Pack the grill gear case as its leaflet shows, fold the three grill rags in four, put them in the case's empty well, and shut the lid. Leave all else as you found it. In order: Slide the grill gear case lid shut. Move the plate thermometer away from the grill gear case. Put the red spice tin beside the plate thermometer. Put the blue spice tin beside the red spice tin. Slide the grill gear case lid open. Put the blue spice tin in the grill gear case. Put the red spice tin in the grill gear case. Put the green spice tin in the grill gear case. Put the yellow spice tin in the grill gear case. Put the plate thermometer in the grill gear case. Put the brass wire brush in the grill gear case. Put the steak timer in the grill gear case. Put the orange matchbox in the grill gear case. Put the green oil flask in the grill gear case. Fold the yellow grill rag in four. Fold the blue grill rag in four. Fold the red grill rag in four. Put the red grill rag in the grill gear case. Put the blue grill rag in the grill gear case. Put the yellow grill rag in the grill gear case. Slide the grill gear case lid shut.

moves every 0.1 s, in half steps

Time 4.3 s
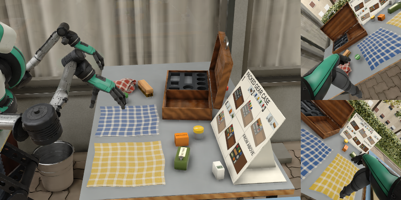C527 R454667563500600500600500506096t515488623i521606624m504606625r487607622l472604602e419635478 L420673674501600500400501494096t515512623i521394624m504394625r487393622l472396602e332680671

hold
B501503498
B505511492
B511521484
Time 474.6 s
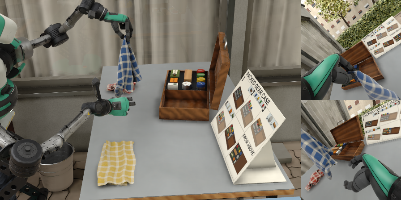C527 R462688606494547588600500507049t515515624i524579625m506579625r490540566l479539560e396673490 L470627645534594502406534494000t514461625i525451625m506452625r490457556l478458551e380636693

hold
hold
hold
hold
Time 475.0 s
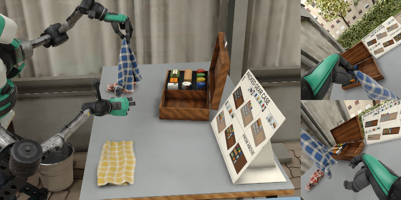C527 R462688606494547588600500507049t515515624i524579625m506579625r490540566l479539560e396673490 L470627645534594502406534494000t514461625i525451625m506452625r490457556l478458551e380636693

hold
hold
hold
hold
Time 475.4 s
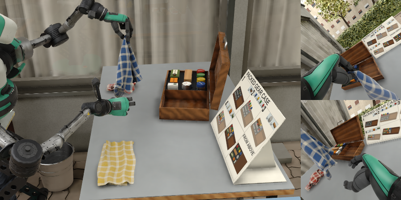C527 R462688606494547588600500507049t515515624i524579625m506579625r490540566l479539560e396673490 L470627645534594502406534494000t514461625i525451625m506452625r490457556l478458551e380636693

hold
hold
hold
R498498499503498499500 L497498501500504500500
R498496499504496500500t500501500i500499500 L496498500501510498500
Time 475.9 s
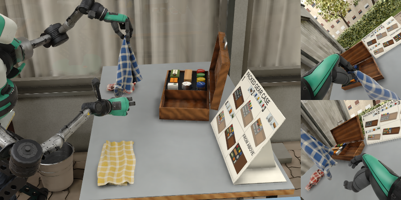C527 R462688606494547588600500507049t515515624i524579625m506579625r490540566l479539560e396673490 L470626645534594501406534495000t514461625i525451625m506452625r490457556l478458551e380636693

R500496500504496501500m500499500 L493498502501516498500
R499494502504494501500t500502500i500498500m500498500 L492498504500522500500
R497494501504494500500t501505500 L492498505500524500500
R498494499506494500500t500502500i500498500m500498500 L492498504500524500500
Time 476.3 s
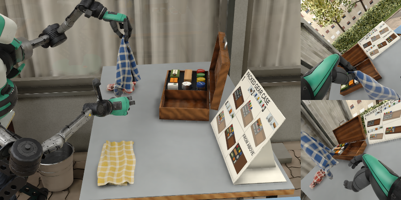C527 R461687607490544589599500511046t515517624i524577625m506578625r490540566l479539560e396671490 L468626645534594497406534508000t514462625i525451625m506451625r490457556l478458551e377637696

R500494500506494500500t500503500i499498500m500498500 L490496503500524500500
R500494500506492500500t500507499i499495499m500496499r500500498l500500498 L490496503498524499500
R497494501504492501500t500501500i500499500m500499500r500500501l501500500e510474495 L492498504497524501500
R497492501504494501500t500505500i500497500m500497500r500500499l500500499 L492496504500524500500
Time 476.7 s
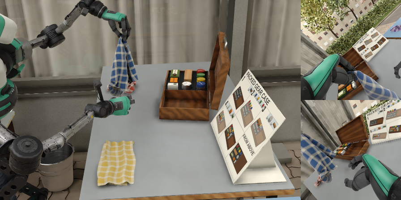C527 R461686607485540590599500516037t515522624i523573625m506574625r490540565l479539558e398668489 L467626646533594491409534524000t514462625i525451625m506451625r490457556l478458551e374639697

R499492504504494500500t500497501i500501501m500500501r500500501l500500501 L492498504500524500500
R499494504506492500500 L490498503500524500500
R497494503506492502500t500497500i500501500 L490496503500526500500
R499492504506494502500t500499500i500499500m500499500 L492496504500526500500
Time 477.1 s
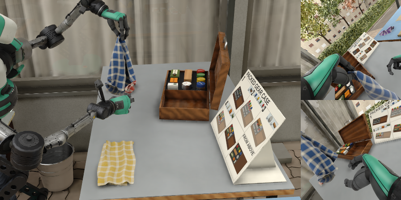C527 R461684607481536591598500521039t515520625i523574626m506574626r490540566l478539559e399664488 L465625646531594486415534540000t514462625i525452625m506451625r490457556l478458551e373640698

R498492506504494501500t500501500 L492496504498524499500
R497494508504492500500i500499500e505494504 L492498504497524501500
R495494507504492500500e502504505 L492498504500524500500e500498500
R495494507504494501500i500499500m500499500 L490498503500524500500
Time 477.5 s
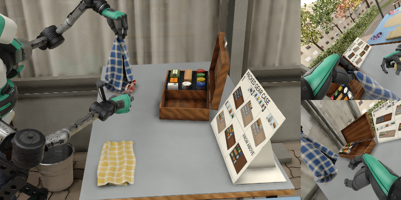C527 R460683609476534591597500526037t515521624i523573626m506573626r490540566l478539559e400663489 L463625647528594481423534554000t514462625i525452625m506451625r490457556l478458551e373640698

R495492507506494502500 L490496503500524500500
R497492509506492502500 L490496503500524500500
R497494509504492501500 L492498504500524500500
R496492511504494501500 L492498504499524502500
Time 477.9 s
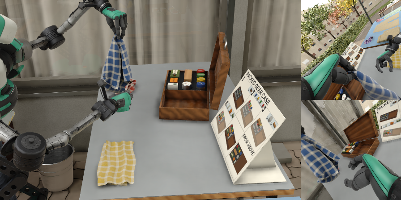C527 R459682611471530591595500531037t515521625i523572626m506572626r490540566l478539559e400668492 L461625647525594476433534566000t514462625i525452625m506451625r490457556l478458551e374640697

R494492511506494502500 L492496504499524502500
R494492511506492502500 L493496502500524500500
R493494512506492502500 L493498502500524500500
R493494512504492501500 L492498504500524500500
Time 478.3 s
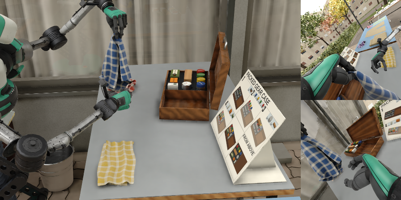C527 R458680613466527590594500535037t515521625i523572626m506572626r490540566l478539559e399672495 L460624648520594472445534576000t514462625i525452625m506451625r490457556l478458551e377641695

R493494512504492501500 L492496504500524500500
R496492511504494501500 L492496504500524500500
R496494511504494501500 L491498501500526500500
R493492512504492501500 L491498501500524500500
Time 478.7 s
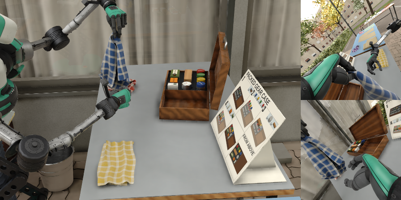C527 R456679615461524589592500540037t515521625i523572626m506572626r490540566l478539559e400674498 L458624648515594469460534585000t514462625i525452625m506451625r490457556l478458551e381640693

R493494512506492502500 L493498502500524500500
R493494512506494502500 L492496504500524500500
R495494513504494501500 L493496502500524500500
R496492511504492501500 L491496501500524500500
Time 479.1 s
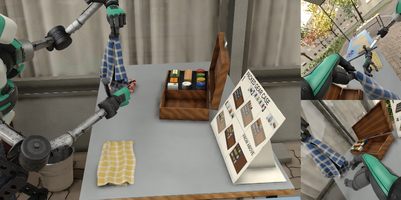C527 R455677618456520588589500545037t515521625i523572626m506572626r490540566l478539559e400676501 L456623649510594467475535590000t513462625i525452625m506451625r490457556l478458551e385639689

R496492511504492501500 L493498502500524500500
R494494511504494501500 L493498502500522500500
R495496509504496501500 L495498502502516501500
R496496505 L496498500502512501500
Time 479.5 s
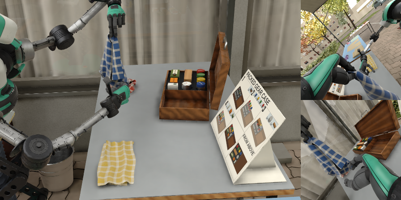C527 R454676620452518586587500549037t515521625i523572626m506572626r490540566l478539559e400678504 L455623649505594466488534593000t513462625i525452625m506451625r490457556l478458551e388637686

R499498502500498500500
hold
hold
hold
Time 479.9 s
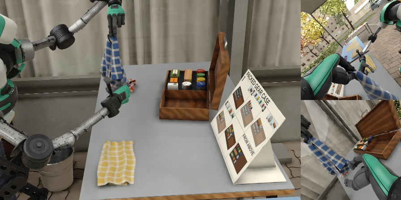C527 R454676621451518586587500550037t515521625i523572626m506572626r490540566l478539559e400678505 L455623649504594466491534594000t513462625i525452625m506451625r490457556l478458551e389636685

hold
hold
hold
hold
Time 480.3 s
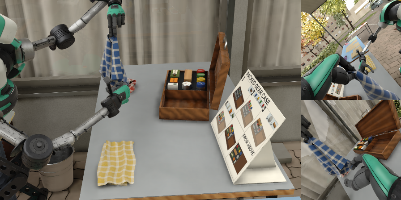C527 R454676621451518586587500550037t515521625i523572626m506572626r490540566l478539559e400678505 L455623649504594466491534594000t513462625i525452625m506451625r490457556l478458551e389636685

hold
hold
hold
hold
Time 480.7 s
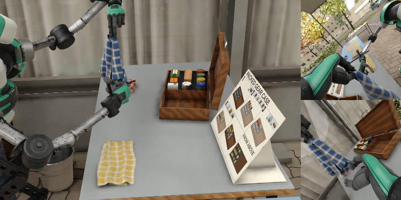C527 R454676621451518586587500550037t515521625i523572626m506572626r490540566l478539559e400678505 L455623649504594466491534594000t513462625i525452625m506451625r490457556l478458551e389636685

hold
hold
hold
hold
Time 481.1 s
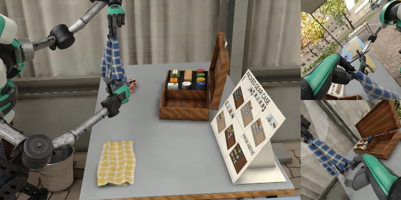C527 R454676621451518586587500550037t515521625i523572626m506572626r490540566l478539559e400678505 L455623649504594466491534594000t513462625i525452625m506451625r490457556l478458551e389636685

hold
hold
hold
R500504504506500502500
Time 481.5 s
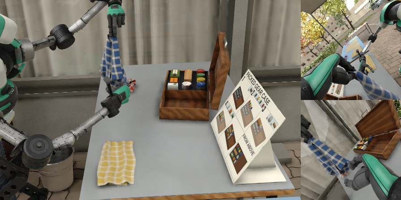C527 R454676621451517586587499550037t515521625i523572626m506572626r490540566l478539559e400678505 L455623649504594466491534594000t513462625i525452625m506451625r490457556l478458551e389636685

R501512509511500506500
R502520511514500509500
R503520514516500510500
R501522515517500511500
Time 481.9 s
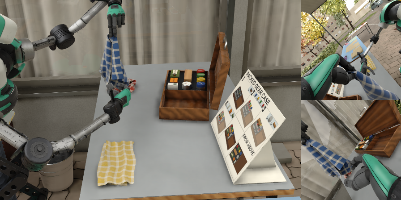C527 R454679623450506587587500550037t515521625i523572626m506572626r490540566l478539559e398683510 L455623649504594466491534594000t513462625i525452625m506451625r490457556l478458551e389636685

R501524515517500511500
R503524514517502511500
R503524516517502511500
R499522521517500511500
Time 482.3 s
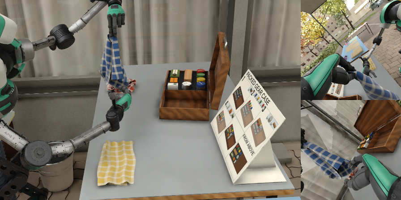C527 R455684626451491587587500549037t515521625i523572626m506572626r490540566l478539559e393690518 L455623649504594466491534594000t513462625i525452625m506451626r490457556l478458551e389636685

R497520526518500509500
R490508533512500507500e489510534
R482498538507500505500e494504521
R477490540
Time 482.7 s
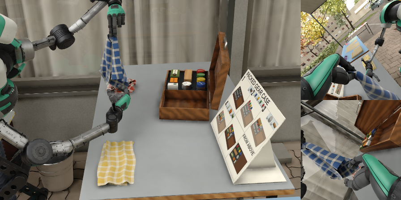C527 R452685633451482585587500550037t515521625i523572626m506572626r490540566l478539559e391693525 L455623649504594466491534594000t513462625i525452625m506451626r490457556l478458551e389636685

R475490538
R479488533
R485490524
R493494514
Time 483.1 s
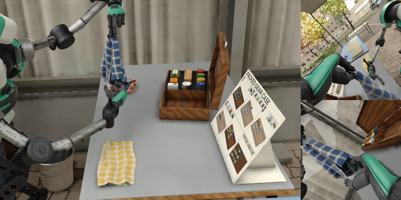C527 R449683640451482585587500550037t515521625i523572626m506572626r490540566l478539559e391693528 L455623649504594466491534594000t513462625i525452625m506451626r490457556l478458551e389636685

hold
hold
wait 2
R493496508
R488492515
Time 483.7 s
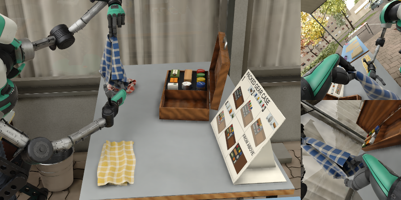C527 R448682641451482585587500550037t515521625i523572626m506572626r490540566l478539559e391693529 L455623649504594466491534594000t513462625i525452625m506451626r490457556l478458551e389636685

R486490520
R486488520
R484488522
R484488522
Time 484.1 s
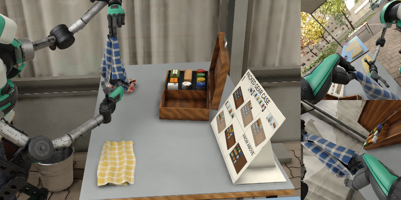C527 R445680645451482585587500550037t515521625i523572626m506572626r490540566l478539559e391693530 L455623649504594466491534594000t513462625i525452625m506451626r490457556l478458551e389636685

R486490520
R490490516
R495494509
hold
